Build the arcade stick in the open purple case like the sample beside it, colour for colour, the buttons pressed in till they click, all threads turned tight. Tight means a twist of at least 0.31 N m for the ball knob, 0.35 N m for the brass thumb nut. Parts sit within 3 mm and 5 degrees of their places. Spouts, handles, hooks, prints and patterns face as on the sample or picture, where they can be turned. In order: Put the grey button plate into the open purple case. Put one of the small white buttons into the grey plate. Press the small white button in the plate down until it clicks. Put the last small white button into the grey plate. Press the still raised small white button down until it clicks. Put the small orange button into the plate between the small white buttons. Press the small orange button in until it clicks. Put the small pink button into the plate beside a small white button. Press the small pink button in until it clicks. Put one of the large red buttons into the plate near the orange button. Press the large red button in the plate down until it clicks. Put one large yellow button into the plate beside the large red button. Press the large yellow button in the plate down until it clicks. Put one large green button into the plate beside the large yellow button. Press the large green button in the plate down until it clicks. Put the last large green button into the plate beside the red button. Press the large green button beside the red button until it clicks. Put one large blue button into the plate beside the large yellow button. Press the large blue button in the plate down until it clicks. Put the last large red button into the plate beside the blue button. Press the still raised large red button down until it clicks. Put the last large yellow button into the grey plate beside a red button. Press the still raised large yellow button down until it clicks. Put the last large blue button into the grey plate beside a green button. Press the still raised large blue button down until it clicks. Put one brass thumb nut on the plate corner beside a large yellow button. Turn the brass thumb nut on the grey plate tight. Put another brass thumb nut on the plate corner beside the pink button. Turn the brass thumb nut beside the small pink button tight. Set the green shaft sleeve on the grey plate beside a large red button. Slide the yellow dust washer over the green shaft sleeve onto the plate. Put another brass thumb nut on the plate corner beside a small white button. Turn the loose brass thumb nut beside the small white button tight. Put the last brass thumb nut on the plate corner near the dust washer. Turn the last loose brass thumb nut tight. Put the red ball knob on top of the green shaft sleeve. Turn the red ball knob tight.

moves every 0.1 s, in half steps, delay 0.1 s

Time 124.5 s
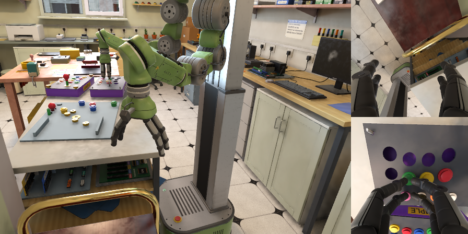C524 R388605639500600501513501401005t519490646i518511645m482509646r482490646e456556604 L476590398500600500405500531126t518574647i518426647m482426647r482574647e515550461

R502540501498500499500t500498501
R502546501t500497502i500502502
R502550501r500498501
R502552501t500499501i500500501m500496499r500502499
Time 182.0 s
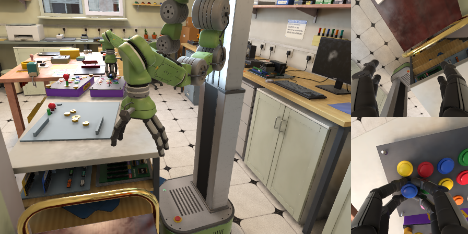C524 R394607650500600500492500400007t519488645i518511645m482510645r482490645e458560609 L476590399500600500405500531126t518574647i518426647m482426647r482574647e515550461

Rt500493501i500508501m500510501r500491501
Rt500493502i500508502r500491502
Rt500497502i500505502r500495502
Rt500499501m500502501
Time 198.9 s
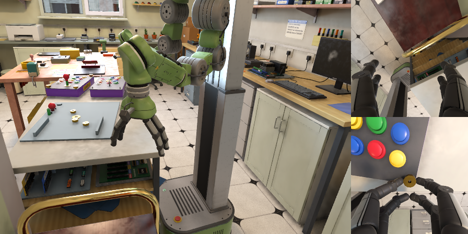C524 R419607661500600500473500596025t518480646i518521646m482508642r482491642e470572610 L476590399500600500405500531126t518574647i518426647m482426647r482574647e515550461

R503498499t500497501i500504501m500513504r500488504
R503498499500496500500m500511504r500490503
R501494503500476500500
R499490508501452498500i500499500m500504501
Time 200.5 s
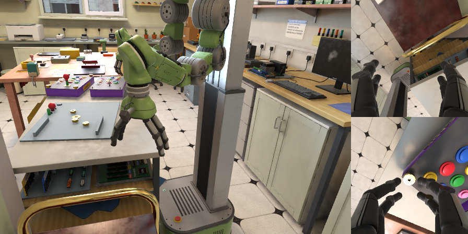C524 R410604662495600504443500418034t518475647i518525647m482525647r482475646e468565610 L476590399500600500405500531126t518574647i518426647m482426647r482574647e515550461

R501498483500378504500
R503496482500378504500
R510498482498378504500
R511498485498378504500
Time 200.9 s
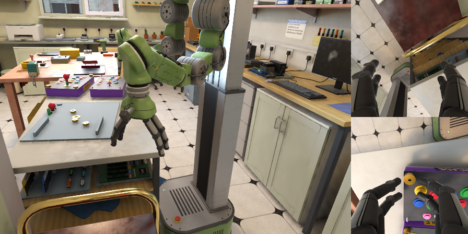C524 R410604659491600498526500403034t518475647i518525647m482525647r482475646e470562609 L476590399500600500405500531126t518574647i518426647m482426647r482574647e515550461

R514498488498380504500
R517496492497378503500
R518498494496378500500
R519498497497382501500
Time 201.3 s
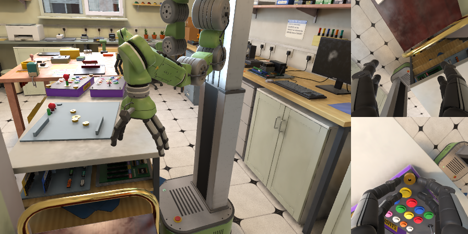C524 R412604656495599490590500457034t518475647i518525647m482525647r482475646e470556610 L476590399500600500405500531126t518574647i518426647m482426647r482574647e515550461

R515502500497406501500
R511506500497436501500t500503500i500496500m500497500r500502500
R506506502498464499500t500509500i500491500m500492500r500508500
R504508500500482500500t500511500i500489500m500489500r500511500
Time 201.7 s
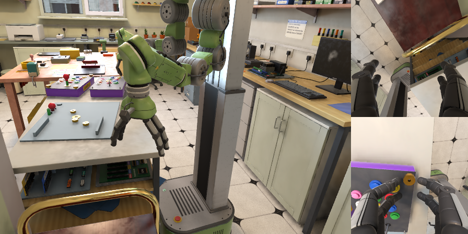C524 R415604655503599486597500523033t518476647i518524647m482524647r482475646e469550611 L476590399500600500405500531126t518574647i518426647m482426647r482574647e515550461

Rt500506498i500491497m500492498r500508498
Rt500519490i500470485m500472486r500527487
R503502499500500500500t500534478i500452465m500457468r500543469
R502500501t500541471i500446453m500454459r500546460
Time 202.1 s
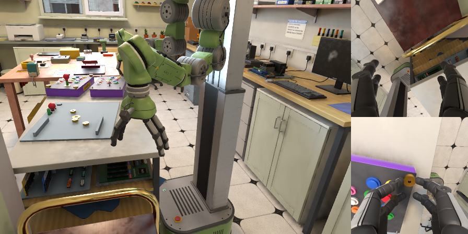C524 R416605656504599487595500530020t518482646i518518646m482511644r482488644e469550611 L476590399500600500405500531126t518574647i518426647m482426647r482574647e515550461

R500498500500508500500t500541471i500446453m500461465r500540465
R496498500500546500500t500541471i500445452m500460466r500540465
R491498501500588500500
R488498503500610500500
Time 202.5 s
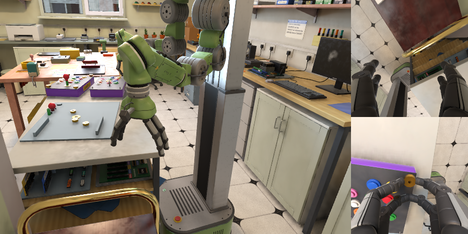C524 R415606655503599486598500519017t518484645i518518646m482504640r482495640e469551611 L476590399500600500405500531126t518574647i518426647m482426647r482574647e515550461

R487498505500614500500
R490498509502616501500
R491498511502616501500
R492498514500616500500
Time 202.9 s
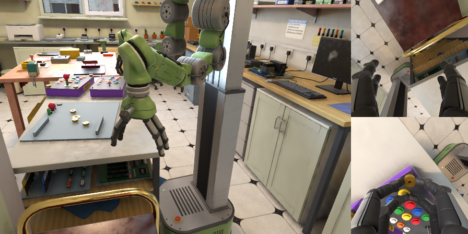C524 R412606656493599489582500443017t518484645i518518646m482504640r482495640e470559610 L476590399500600500405500531126t518574647i518426647m482426647r482574647e515550461

R496498515499616502500
R499498517502616501500
R502498516502616501500
R504498517500616500500
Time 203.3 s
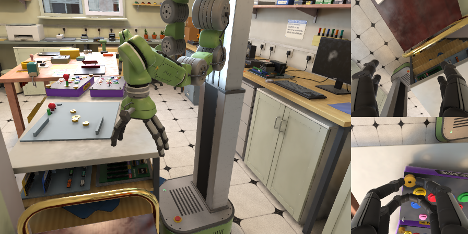C524 R410606659486599498514500401017t518485645i518518646m482504640r482495640e472565609 L476590399500600500405500531126t518574647i518426647m482426647r482574647e515550461

R508498517500616500500
R511498515500616500500
R514498513500616500500
R515498511500616500500
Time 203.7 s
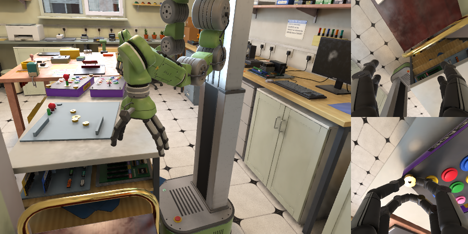C524 R411606663489599509437500422017t519485645i518518646m482504640r482495640e471569608 L476590398500600500405500531126t518574647i518426647m482426647r482574647e515550461

R517498507501616498500t500540472i500444451m500461464
R518498503501616498500
R519498502500616500500
R519498497500616500500
